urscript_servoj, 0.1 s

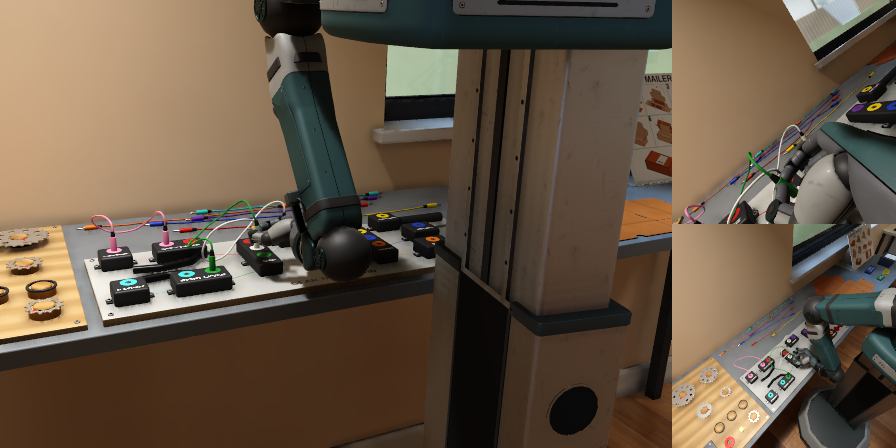R joints 77 111 102 -113 81, 177 -351 73, 75 -62 -23, -63 -77 1, 0, tips 18 37 105, 19 54 107, 7 45 63. Torso joints 897. Base. Camera 347 693 426, -27 -91 -31, -96 28 2
servoj([1.3467, 1.9428, 1.7869, -1.9788, 1.4207])
rq_move(255)
set_thumb([0.018, 0.037, 0.105])
set_index([0.019, 0.054, 0.107])
set_middle([0.007, 0.045, 0.063])
set_torso([0.897])
set_base([0.000, 0.000, 0.0000])

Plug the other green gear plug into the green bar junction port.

servoj([1.3530, 1.8705, 1.8829, -1.9641, 1.2659])
set_thumb([0.020, 0.054, 0.095])
set_index([0.023, 0.038, 0.097])
set_base([0.000, 0.000, -0.0002])
